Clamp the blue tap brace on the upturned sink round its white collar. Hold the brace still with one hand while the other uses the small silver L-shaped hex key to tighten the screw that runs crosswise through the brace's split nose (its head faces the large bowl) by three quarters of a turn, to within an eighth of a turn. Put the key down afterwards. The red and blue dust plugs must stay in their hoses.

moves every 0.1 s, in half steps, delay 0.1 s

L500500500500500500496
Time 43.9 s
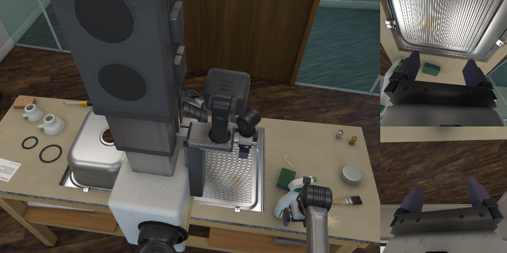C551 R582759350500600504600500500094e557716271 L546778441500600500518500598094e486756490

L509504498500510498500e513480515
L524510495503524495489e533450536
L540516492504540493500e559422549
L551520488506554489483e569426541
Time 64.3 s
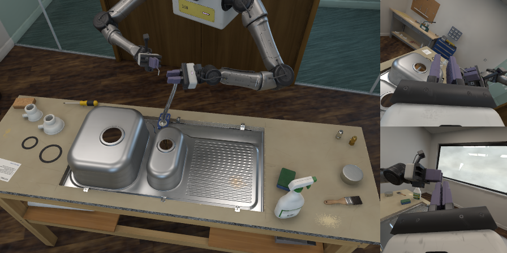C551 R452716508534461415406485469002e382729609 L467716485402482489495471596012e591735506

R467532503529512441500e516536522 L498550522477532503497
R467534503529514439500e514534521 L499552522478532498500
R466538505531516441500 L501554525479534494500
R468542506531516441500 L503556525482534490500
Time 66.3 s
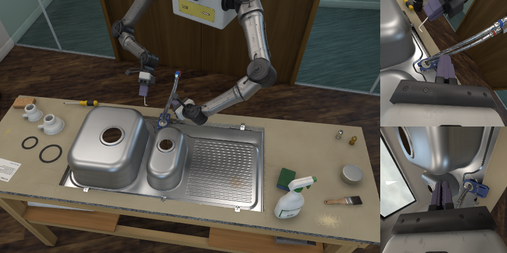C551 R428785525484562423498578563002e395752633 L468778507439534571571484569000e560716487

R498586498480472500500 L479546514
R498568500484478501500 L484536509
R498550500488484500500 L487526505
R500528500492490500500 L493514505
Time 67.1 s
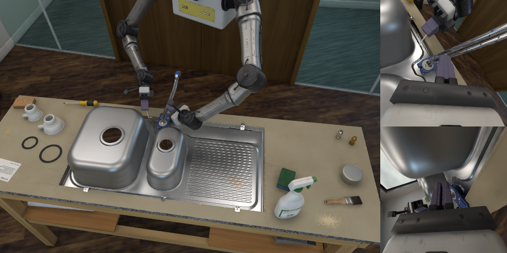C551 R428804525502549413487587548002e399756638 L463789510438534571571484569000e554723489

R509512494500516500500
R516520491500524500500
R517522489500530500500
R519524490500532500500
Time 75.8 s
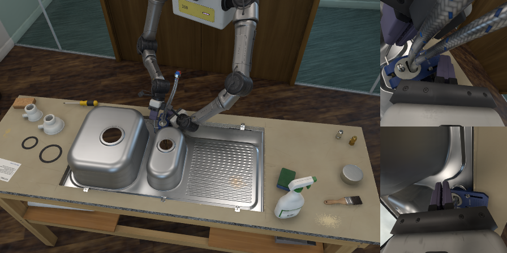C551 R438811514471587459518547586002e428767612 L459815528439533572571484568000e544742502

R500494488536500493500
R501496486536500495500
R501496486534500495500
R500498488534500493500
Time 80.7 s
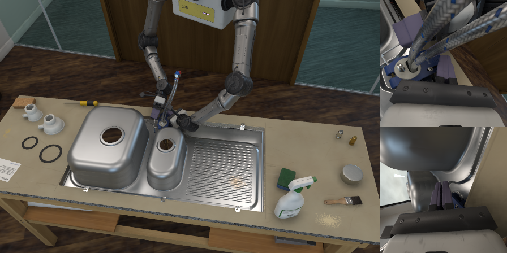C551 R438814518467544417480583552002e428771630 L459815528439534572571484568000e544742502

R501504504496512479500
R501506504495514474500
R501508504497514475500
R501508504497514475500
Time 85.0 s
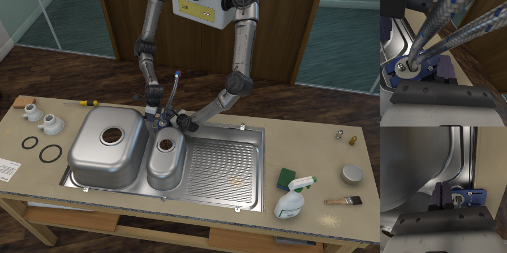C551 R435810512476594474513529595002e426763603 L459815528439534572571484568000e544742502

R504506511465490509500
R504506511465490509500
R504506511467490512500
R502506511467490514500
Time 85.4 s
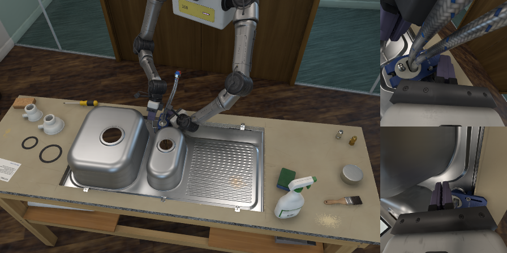C551 R436811514472582450504553585002e423766615 L459815528439534572571484568000e544742502

R502506511467490514500
R504506511467490514500
R504508509467490514500
R504508509466490515500
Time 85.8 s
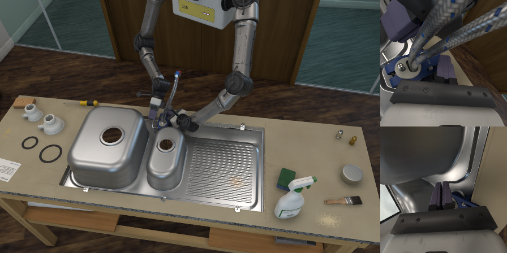C551 R437812516469566432493570571002e424769625 L459815528439534572571484568000e544742502

R504508509466492517500
R504508509468492516500
R503506505481496510500
hold
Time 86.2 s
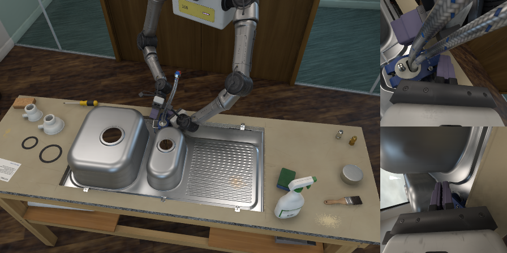C551 R437814518467545417480583553002e428771631 L459815528439534572571484568000e544742502

hold
R500500502500500500500
hold
hold
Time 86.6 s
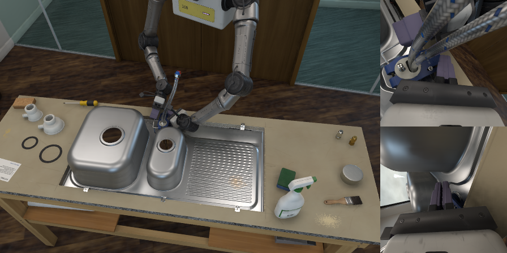C551 R438814518467544417480583552002e428771631 L459815528439534572571484568000e544742502

R502500500
R504500501500498500500
R506500501
R504500501
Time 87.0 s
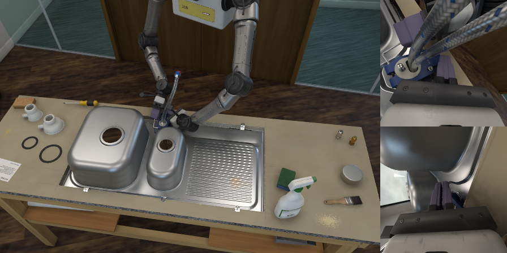C551 R438814518467544416479583552002e428771631 L459815528439534572571484568000e544742502

hold
R502498498
hold
R500498498500500498500
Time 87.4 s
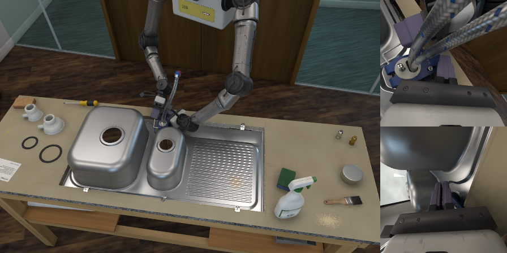C551 R438814518467544416479583552002e428771631 L459815528439534572571484568000e544742502

R500502502499506487500
R501504504496512479500
R501506504495516476500
R501506504495514474500
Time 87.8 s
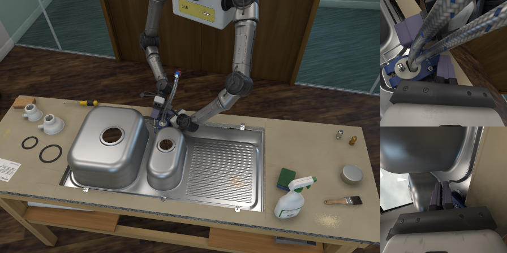C551 R438815518467546418494586551002e431772632 L459815528439534572571484568000e544742502

R501508504495514474500
R501506506497514477500
R501504504499508485500
R502504502
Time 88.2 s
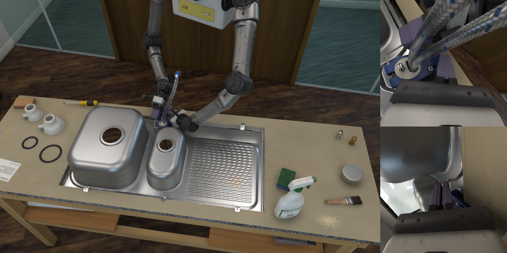C551 R439816519467550420512586549002e434773633 L459815528439534572571484568000e544742502

hold
R502502502500500500500
hold
hold
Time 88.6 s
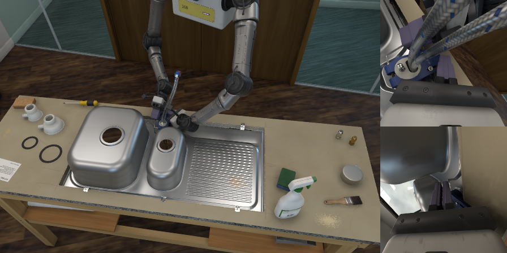C551 R439816519467550420512587548002e434773633 L459815528439534572571484568000e544742502

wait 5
R502500502
R504500501
R504502501
hold
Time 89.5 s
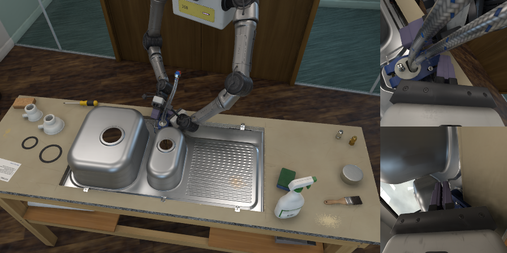C551 R439816519467549420512587548002e434773633 L459815528439534572571484568000e544742502

hold
R502496498515500497500
R501490494530500494500
R500488492536500493500
R500490492536500495500
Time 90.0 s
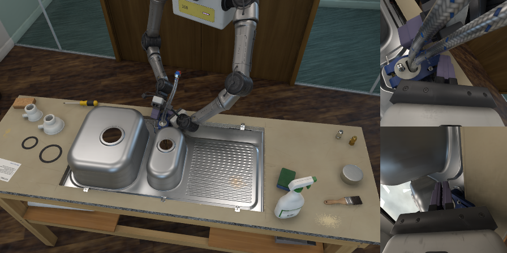C551 R439814518469563429515577562003e430772628 L459815528439534572571484568000e545742502

R500490492536500495500
R500492492534500495500
R500492490534500495500
R500492490536500493500
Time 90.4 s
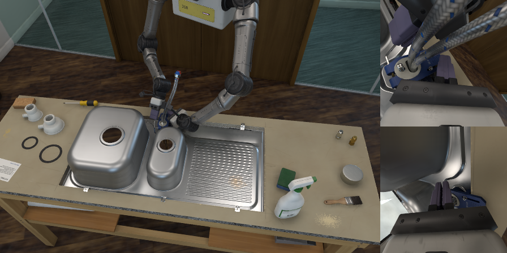C551 R438812516472580447517558580003e427769618 L459815528439534572571484568000e544742502

R500494488536500493500
R500494488534500495500
R500496490534500495500
R500496488536500495500
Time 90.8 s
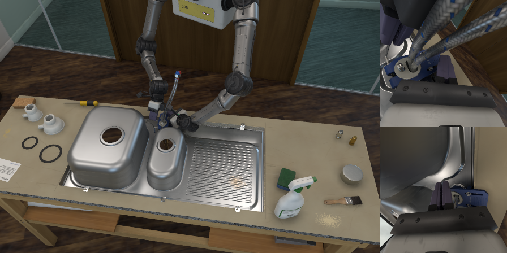C551 R438811513475592470519535592003e428765606 L459815528439534572571484568000e544742502

R500498488536500493500
R500498488534502493500
R500500488534502495500
R500500490532500494500
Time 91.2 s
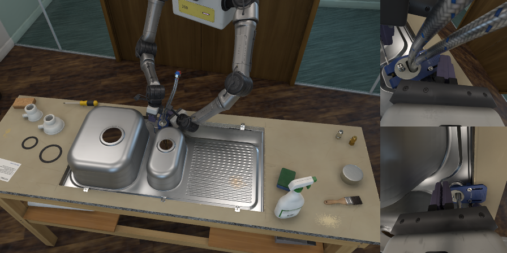C551 R438810510479597492521512597003e431759592 L459815528439534572571484568000e544742502

R497500495521500496500
R496502501
R493502505
R491502504
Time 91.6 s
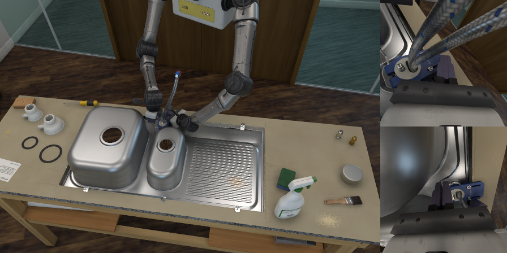C551 R437810509481598504521500598003e431756588 L459815528439534572571484568000e544742502

R491500502
R494500501498500502500
R497502505485496503500
R498502512473494505500
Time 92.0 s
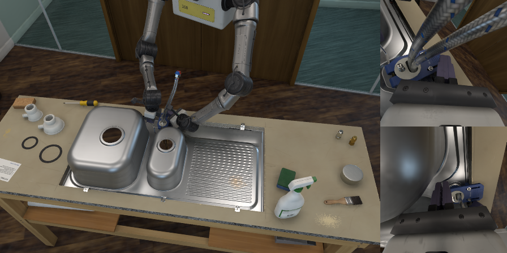C551 R436810510481598502520502598002e430758590 L459815528439534572571484568000e544742502

R499504516466494505500
R501504513464492507500
R504504511465490509500
R504504511465490509500
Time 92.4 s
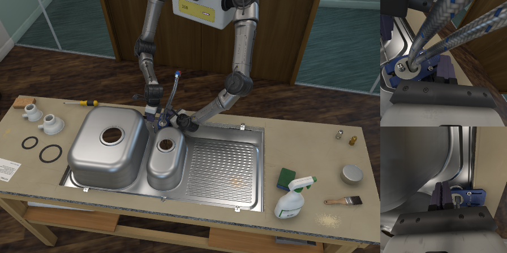C551 R436811512477594477514527595002e426763604 L459815528439534572571484568000e544742502

R502504511465490509500
R502506511465490509500
R502506511467490512500
R504506511467490512500
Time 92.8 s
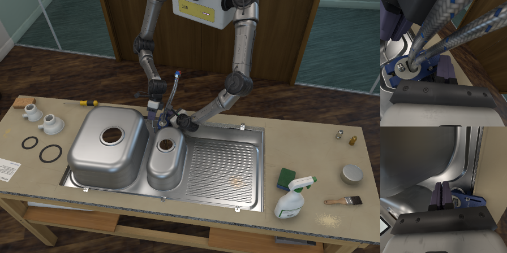C551 R436812515472582450503553585002e423767615 L459815528439534572571484568000e544742502

R504506509467490514500
R504508509467490514500
R504508509467490514500
R502508511466492515500
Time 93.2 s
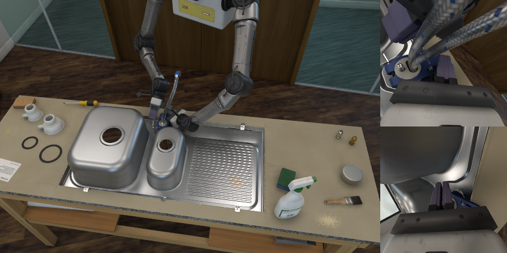C551 R437813516469567432493570571002e424769625 L459815528439534572571484568000e544742502

R504508509466492517500
R505508507468492516500
R503504505480494510500
hold
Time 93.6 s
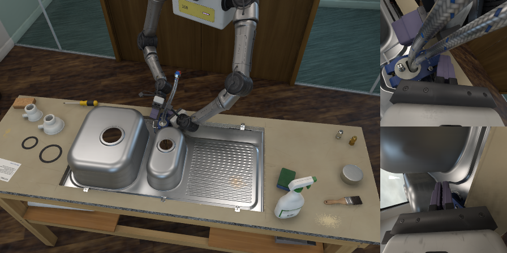C551 R438814518468545417480583552002e428771632 L459815528439534572571484568000e544742502

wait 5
R500500500
hold
hold
R502500498501498506500
